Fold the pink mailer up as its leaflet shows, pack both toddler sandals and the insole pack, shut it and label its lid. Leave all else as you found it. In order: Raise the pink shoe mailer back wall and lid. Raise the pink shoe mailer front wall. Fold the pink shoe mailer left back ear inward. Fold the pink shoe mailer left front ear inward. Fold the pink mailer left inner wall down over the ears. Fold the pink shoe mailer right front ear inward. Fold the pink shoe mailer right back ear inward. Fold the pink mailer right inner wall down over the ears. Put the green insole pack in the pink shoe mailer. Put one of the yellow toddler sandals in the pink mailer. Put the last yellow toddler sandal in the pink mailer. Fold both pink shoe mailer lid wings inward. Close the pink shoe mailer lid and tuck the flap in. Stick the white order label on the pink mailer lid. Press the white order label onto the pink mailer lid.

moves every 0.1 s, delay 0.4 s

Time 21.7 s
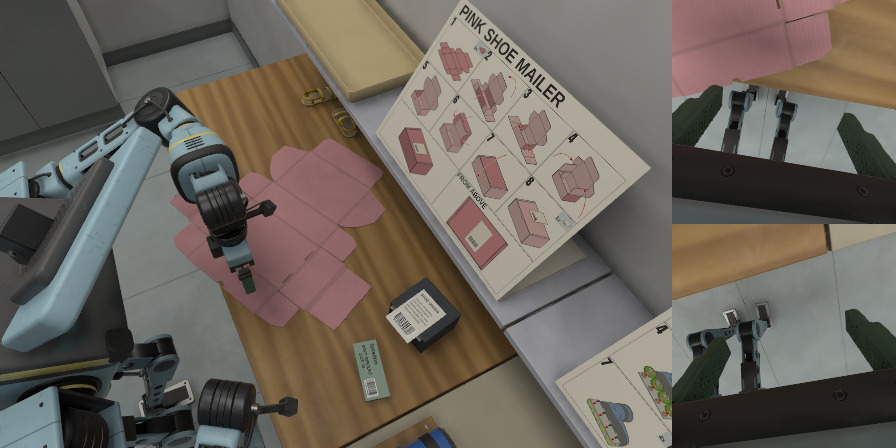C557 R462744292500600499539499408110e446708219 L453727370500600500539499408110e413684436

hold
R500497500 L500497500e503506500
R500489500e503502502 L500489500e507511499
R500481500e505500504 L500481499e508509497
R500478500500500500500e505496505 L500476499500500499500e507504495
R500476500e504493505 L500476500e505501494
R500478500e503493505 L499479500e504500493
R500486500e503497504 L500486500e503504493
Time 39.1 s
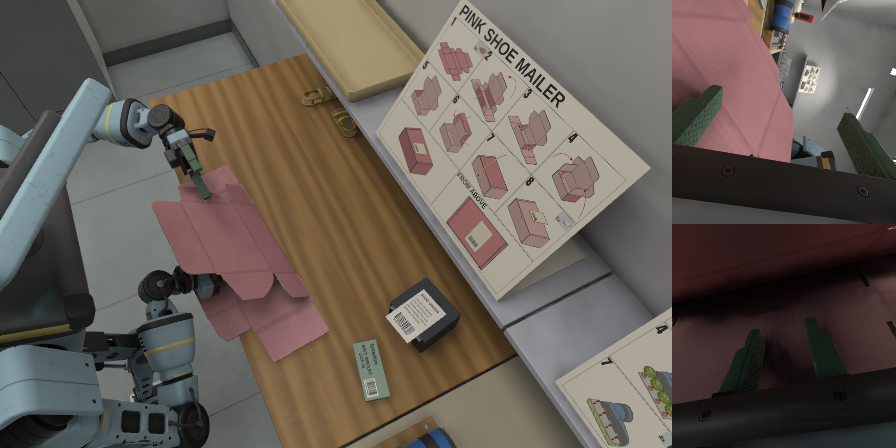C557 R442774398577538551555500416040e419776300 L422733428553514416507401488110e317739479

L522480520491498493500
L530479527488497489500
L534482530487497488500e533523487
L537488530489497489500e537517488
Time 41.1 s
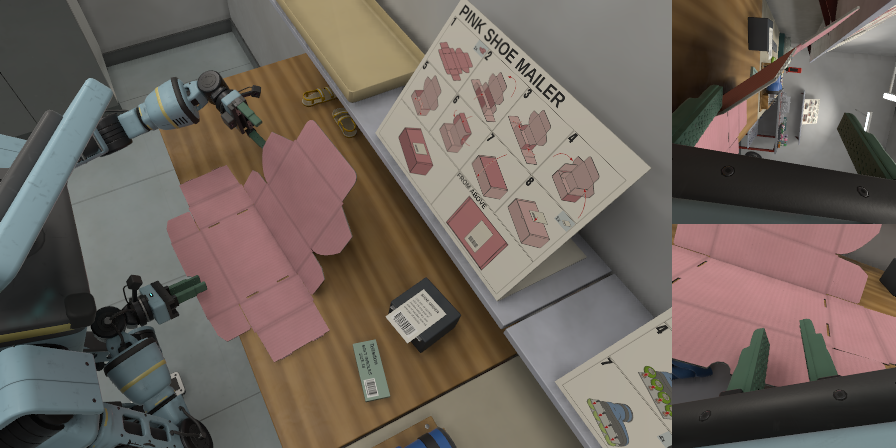C557 R421765378579519559558446439030e424774288 L455730467567509426493402482107e349740477

R505526493479484467500e524473482 L489516500507499505491
R508517503487490480500 L490515495506499504500
R511506514495497494495 L490513495505499503491
R511500519 L489513496505499503500
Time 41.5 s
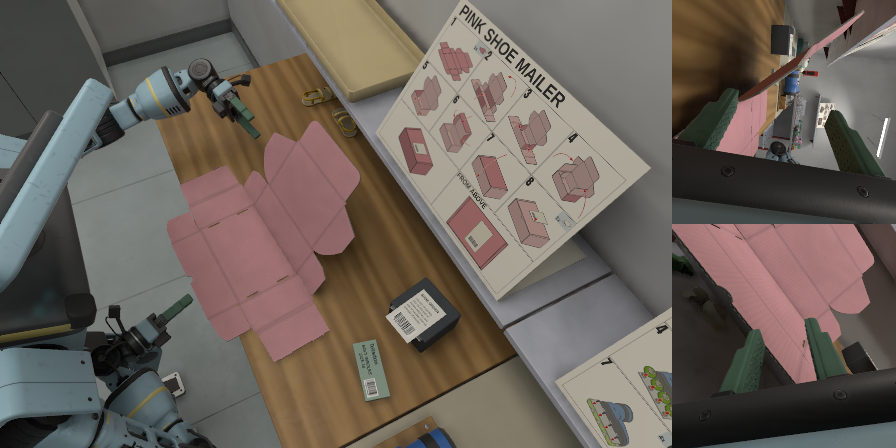C557 R415771370564502577523404482040e438762274 L447736480568524430501405468080e343735481

R511500518500500500491 L489514496505499504490
R509500514 L490514495505500504500e486495503
R507500510500500501475 L490513495505500503491
R504500505 L489513495504499503500
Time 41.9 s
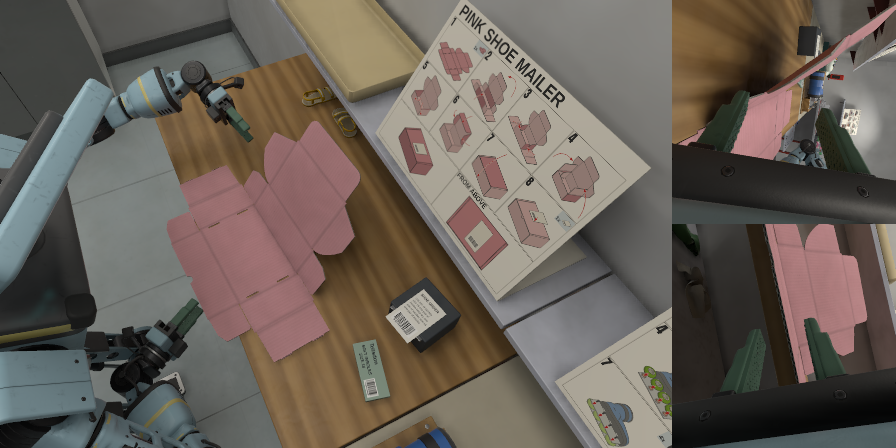C557 R418777371555500584500400500034e442758274 L443742478567533433506408461062e338735482

R502499502 L490513496504499504489
R503498502497500505500e506494502 L496513499505500504500
R507494504494500511500 L503513501505500503490
R511490506490500517500 L508513504505499503500
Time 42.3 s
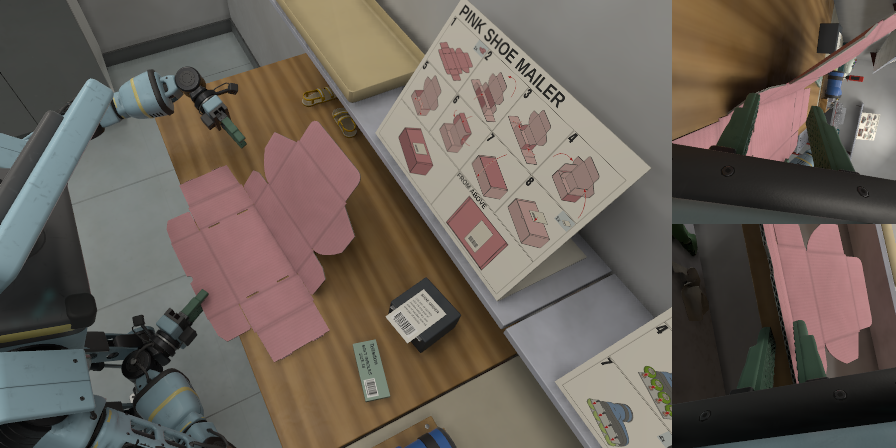C557 R422777378555500584500400500012e444758277 L439748476566541437512412454043e331734483

R512488507487500522500 L510513505505499504489
R512486508487500524500e520475508 L511512505505499504500
R512486508487501524500e522471511 L511512505505499503490
R509489507486500524500e521470511 L510510505504499503500
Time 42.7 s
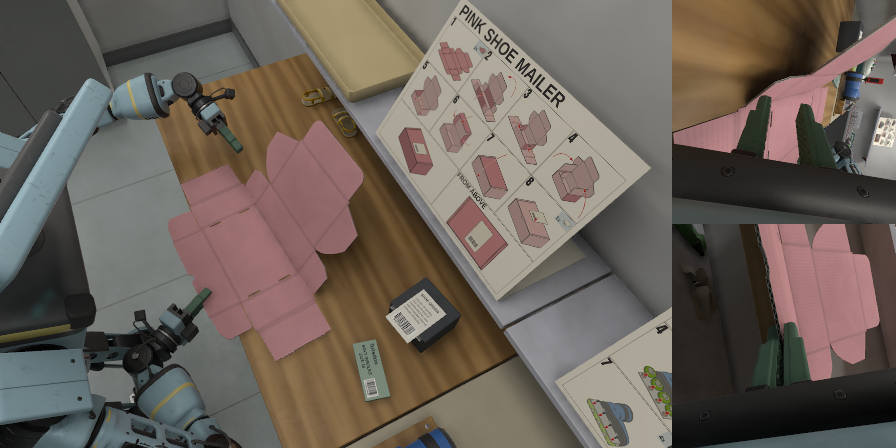C557 R424775379554508583508400505003e446755278 L437753475564549441517416448022e329733483

R506492504485499524500e519468508 L508509505504499503500
R505493503485498524500e517467506 L507508503504500502500
R507494504485499524500e516466507 L504504502
R508495505484500524500
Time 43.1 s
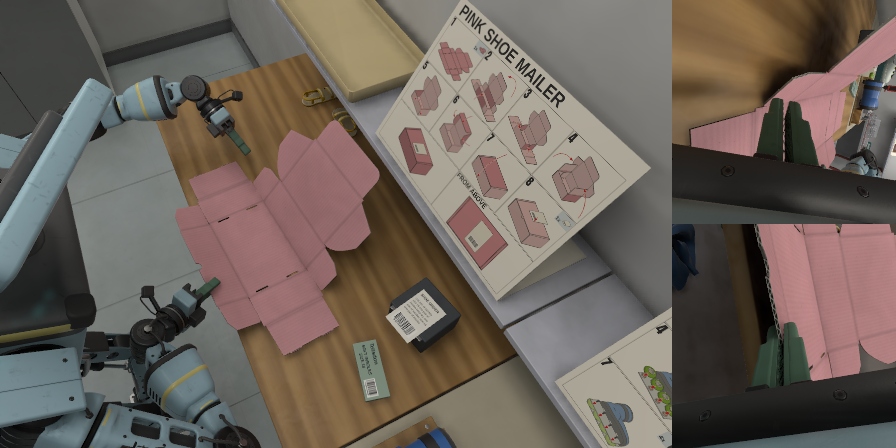C557 R430768383546544577542413525003e456742282 L442759478562557446522422442000e336734483

R508494505485500523500
R509495505485500522500
R509496505486500521500
R507498505488500518500
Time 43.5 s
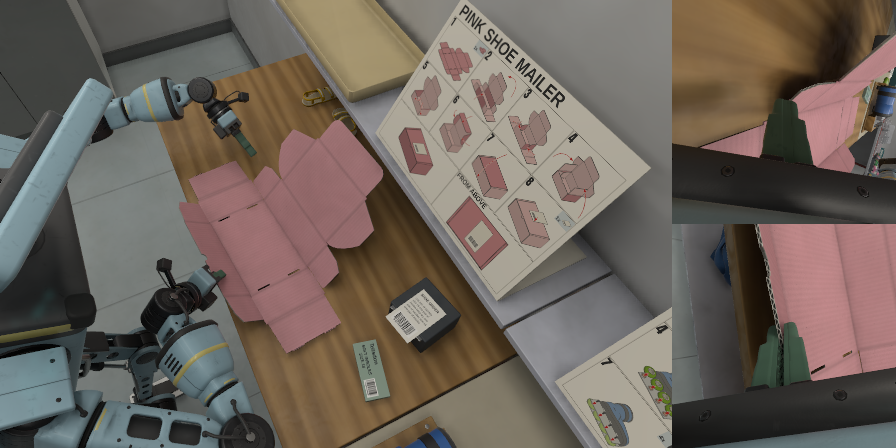C557 R433765384527568568565435540003e462731284 L444762479560561449524425439000e338734482

R505499504491500513500
R502500502495500507500
hold
hold
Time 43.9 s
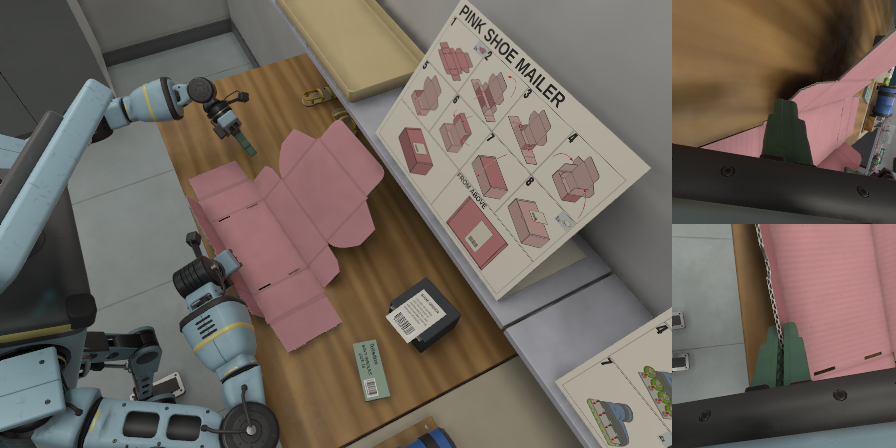C557 R437762387501586552580468550003e465721287 L444762479560561449524425439000e338734482

hold
hold
L509508502501499500500
L519515503503499500500
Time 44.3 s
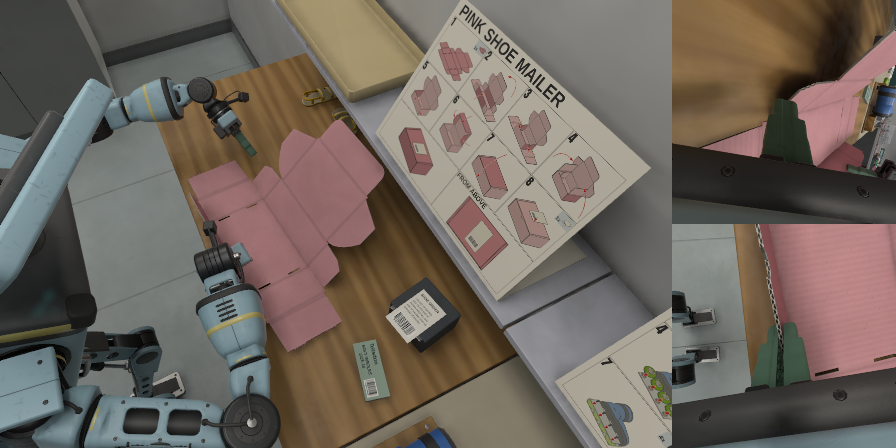C557 R439761388491589545584482552003e466719290 L444762479560561449524424439000e338734482

L523518503504499500500
L522516503504498500500
L520514496503498500500
L518510488503499499500
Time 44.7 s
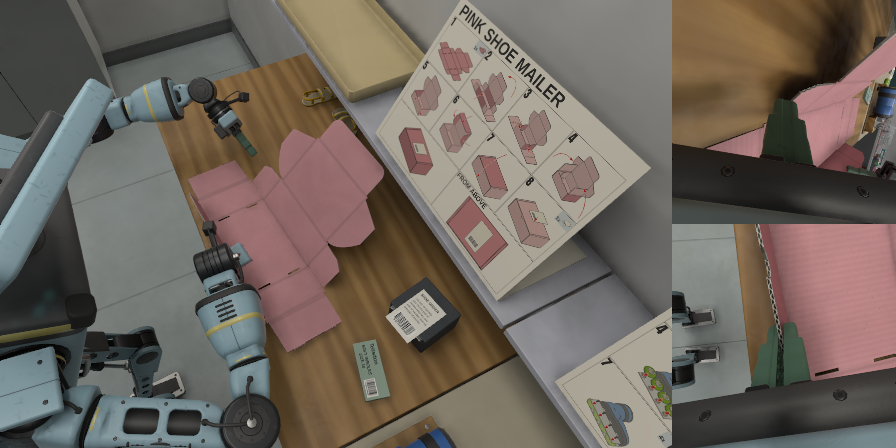C557 R439761388491589545584482552003e466719290 L445763480561561449525425439000e340734482

L514506481504499500500
L509503478503498500500
L498501483
L486501489499500500500e483498505
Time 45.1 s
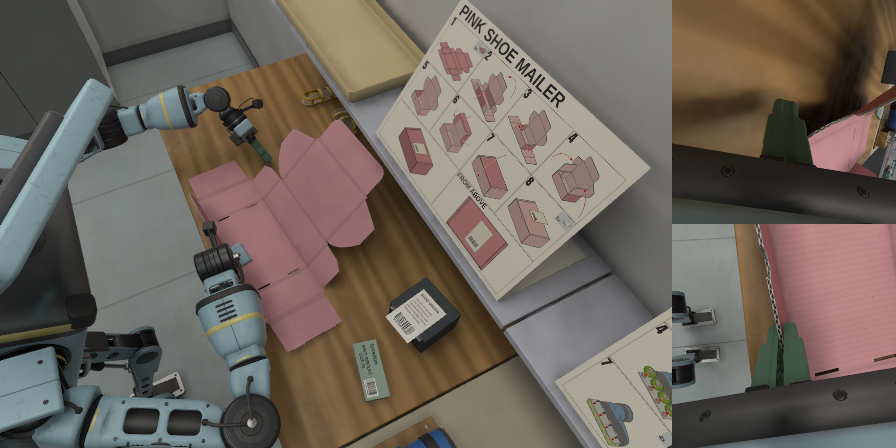C557 R439761388491589545584482552003e466719290 L455770480562564454526428436000e349737479

L479492490498501500500
L478484488497501500500
L479481483497502500500
L481482479496502500500
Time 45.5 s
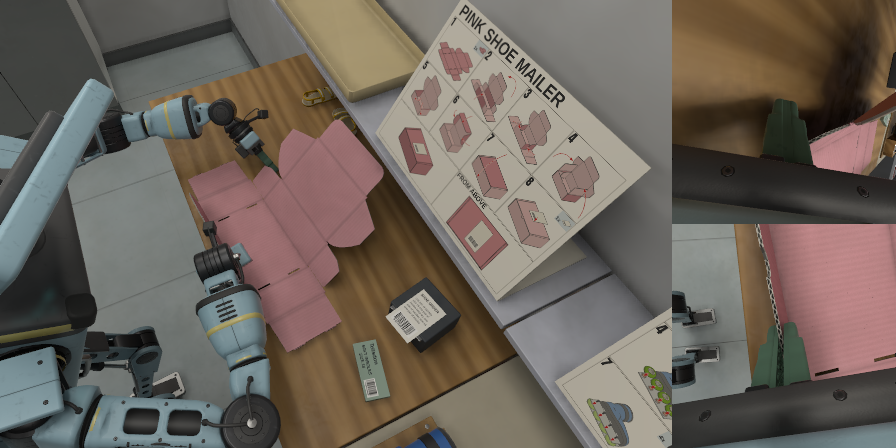C557 R439761388491589545583482552003e466719290 L459772472563565457527430433000e349739478

L485484475495502499500
L491486472494502499500
L499490469494502500500
L507493469495502500500
